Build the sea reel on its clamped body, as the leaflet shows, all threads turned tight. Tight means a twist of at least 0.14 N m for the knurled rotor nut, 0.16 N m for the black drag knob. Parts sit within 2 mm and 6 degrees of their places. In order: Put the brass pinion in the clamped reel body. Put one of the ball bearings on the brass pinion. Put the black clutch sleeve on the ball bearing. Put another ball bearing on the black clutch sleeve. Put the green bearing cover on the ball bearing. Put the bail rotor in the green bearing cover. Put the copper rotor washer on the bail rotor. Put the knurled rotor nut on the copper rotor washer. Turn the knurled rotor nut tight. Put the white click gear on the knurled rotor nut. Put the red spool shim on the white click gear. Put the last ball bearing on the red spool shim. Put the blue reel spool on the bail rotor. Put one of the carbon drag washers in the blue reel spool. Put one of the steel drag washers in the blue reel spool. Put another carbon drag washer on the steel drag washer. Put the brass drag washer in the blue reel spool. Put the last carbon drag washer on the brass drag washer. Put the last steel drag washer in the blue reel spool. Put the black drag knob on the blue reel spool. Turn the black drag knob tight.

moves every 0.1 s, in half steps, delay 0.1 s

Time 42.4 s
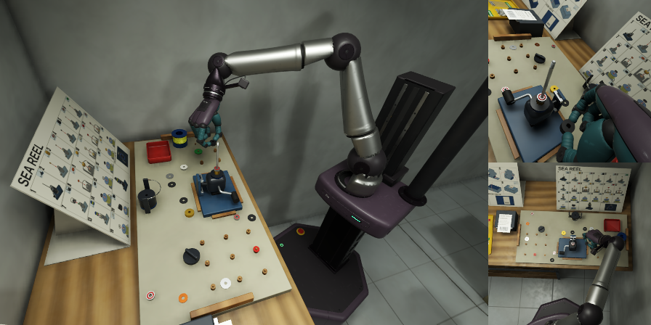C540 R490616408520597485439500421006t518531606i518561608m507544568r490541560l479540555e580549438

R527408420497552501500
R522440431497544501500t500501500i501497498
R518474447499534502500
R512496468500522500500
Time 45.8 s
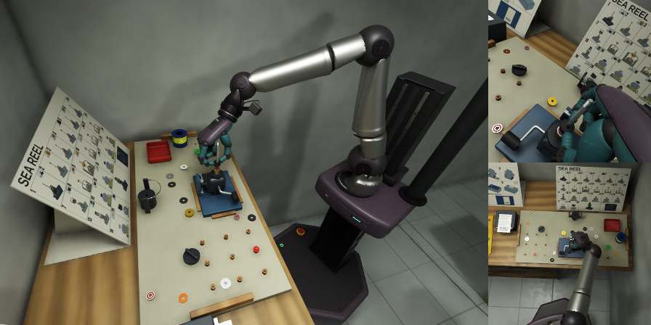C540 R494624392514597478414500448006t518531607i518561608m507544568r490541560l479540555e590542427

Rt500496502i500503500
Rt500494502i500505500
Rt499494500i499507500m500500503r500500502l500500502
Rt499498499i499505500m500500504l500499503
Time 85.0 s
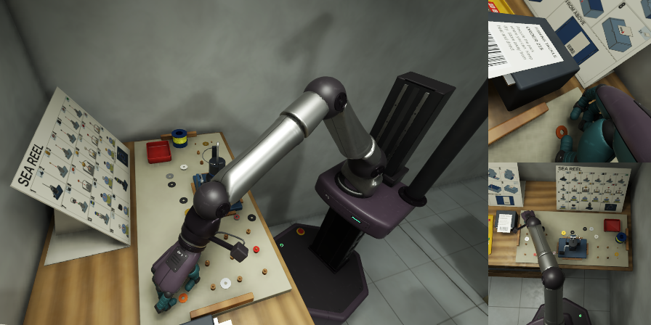C540 R482650311503600498434501425013t517527607i518567608m506544574r490540566l479539560e556564390

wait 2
R502500501
hold
R502500501
R504506501
R507514503
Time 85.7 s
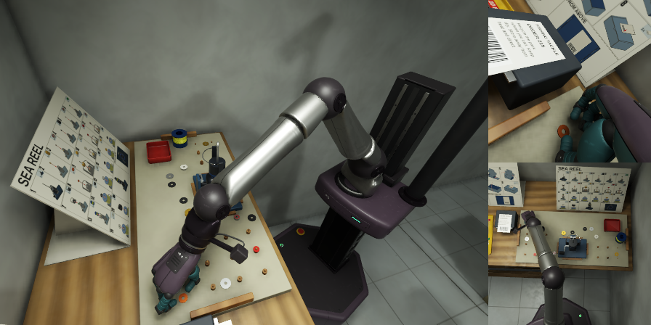C540 R482651311503600498434501425013t517527607i518567608m506544574r490540566l479539560e556564390

R507518503
R506516502t500505500i500495500
R502512501
hold
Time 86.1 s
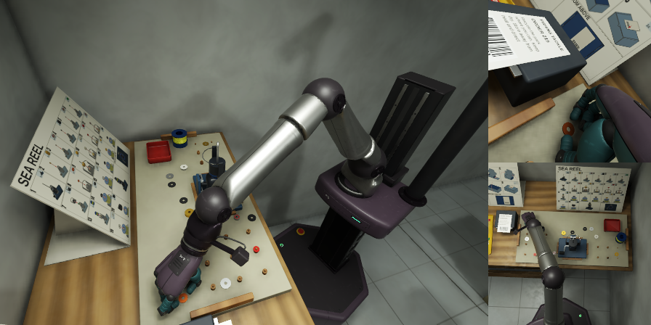C540 R483654311503600498434501425009t517530607i518564608m506543574r490540566l479539560e556564390

Rt500502500i500495500
hold
Rt500502500i500495500
R503504503500500500500t500499499i500499499
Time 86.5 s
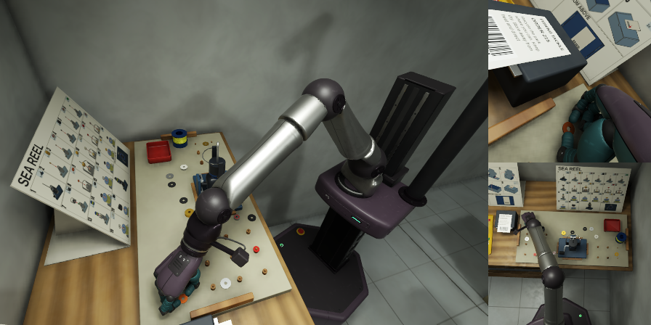C540 R483653310503600498434500425006t517531607i518561608m506543574r490540566l479539560e556564390

Rt501502498i501497498m500500498r500500498l500501498
Rm500500497r500500497l501500497
Rt500503499m500500497l501500497
Rm500500497r500500497l501500498
R501500503i500496499m500500497r500500497l500500498
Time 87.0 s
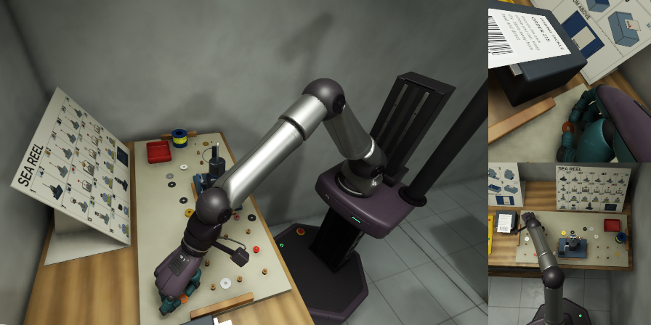C540 R483654311503600498434500425006t518532606i518561607m506543571r490540563l479539557e556564390

R501496503
R503490503m500500497r500501497l500501498
R504472512500502500500
R505450526
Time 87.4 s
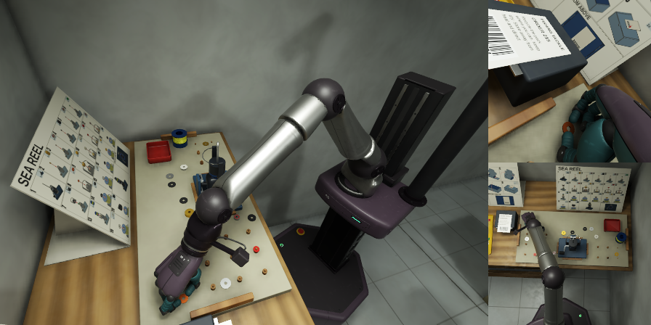C540 R483653311503600498434500425006t518532606i518561608m506544568r490540560l479540554e556564390

R508426550500506500500m500501498r500501499l500501499
R512412573500508500500
R515406594500510500500
R517406605500512500500
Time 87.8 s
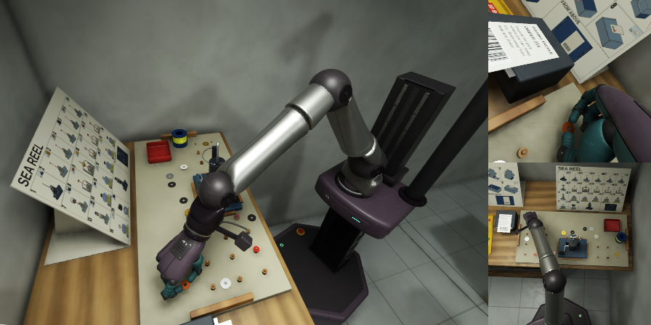C540 R484643318502600498431500427006t518532606i518561608m506544565r490541559l478541553e563556397

R519410612500512500500
R519414617500514500500
R518416619500514500500
R520418619501514498500
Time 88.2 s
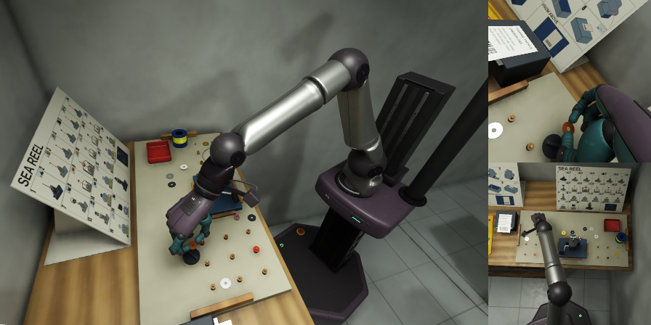C540 R487629335502600497427499432006t518532606i518561608m506545565r490541559l478541553e574547407

R519420621501514498500
R519420621501514498500
R519422621500514500500
R521424624500514500500
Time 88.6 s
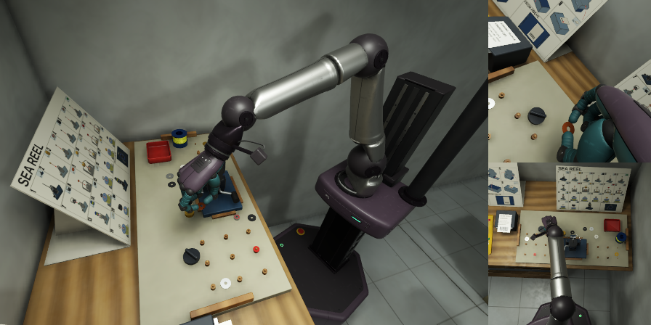C540 R489618351502600497422500437006t518532606i518561608m506545565r490541559l478541553e583543412

R520426626500514500500
R522430626501514498500t500501499i501497499m500500501
R521434628501514498500
R522444626501514498500m500499502l500499501
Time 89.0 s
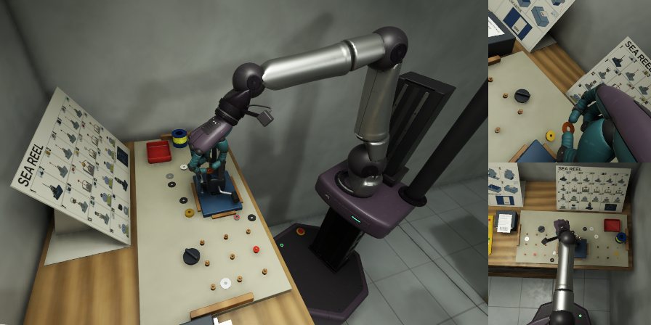C540 R492605373502600497417500444006t518532606i518561608m506545566r490541559l478541553e597539416

R518468608500512500500r500500501
R514492585500510500500
R509504553
hold
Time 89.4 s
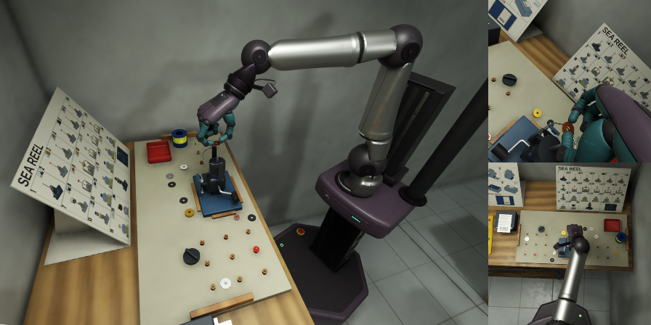C540 R494600388502600497414500449006t518532606i519561608m506544567r490541560l478540554e602538416

hold
R502500505
hold
hold
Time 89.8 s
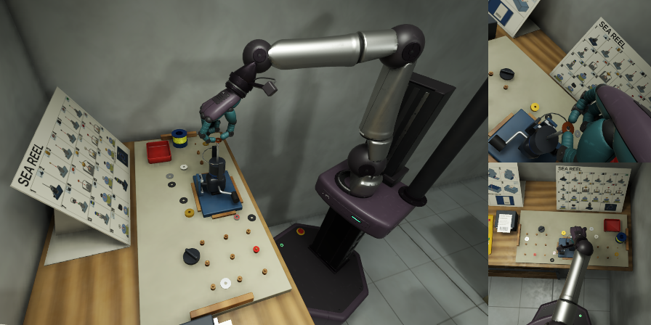C540 R495601391502600497413500450006t518532606i519561608m506544567r490541560l478540554e603538416

R502502501
R502504501
R502504501
R501506503
R501508503
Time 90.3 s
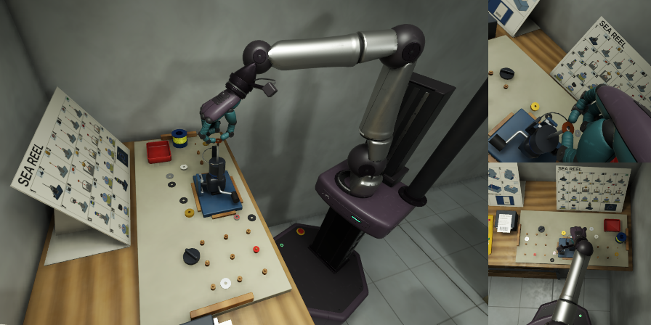C540 R495602391502600497413500450006t518532606i519561608m506544567r490541560l478540554e603538416

R501510503
hold
hold
R502500501
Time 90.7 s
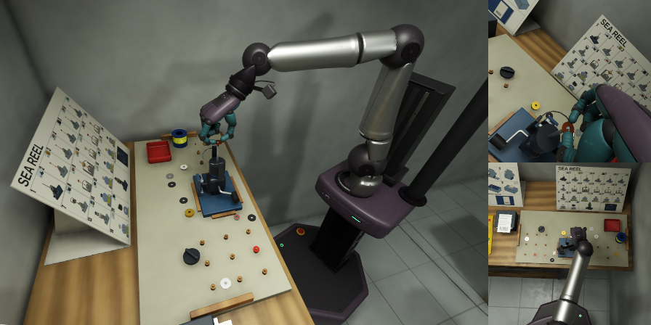C540 R495603391502600497413500450006t518532606i519561608m506544567r490541560l478540554e603538416

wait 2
R502512501
R502526501
R502546501
R502558501
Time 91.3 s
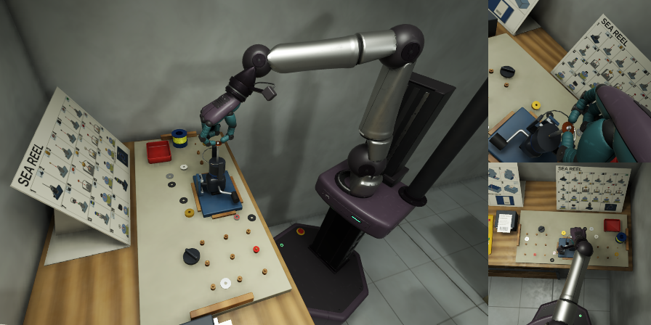C540 R495605391502600497413500450006t518532606i519561608m506544567r490541560l478540554e603538416

R502558501
R502548501i500498499
R502532501t499500500i500499500
Rt500499500i500501500
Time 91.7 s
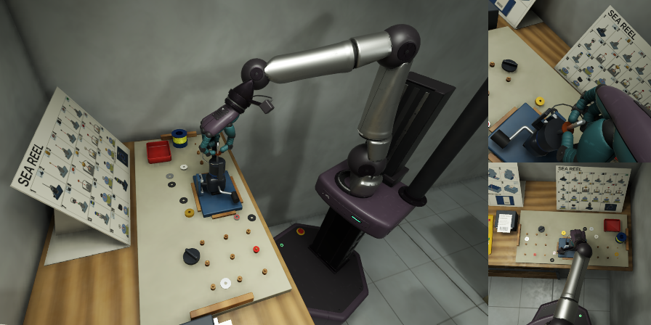C540 R495614391502600497413500450006t518532606i518561608m506544567r490541560l478540554e600538417

Rt500496500i500503500
Ri499505500
Rm500500502r500500502l500500502
Rm500500505r500498503
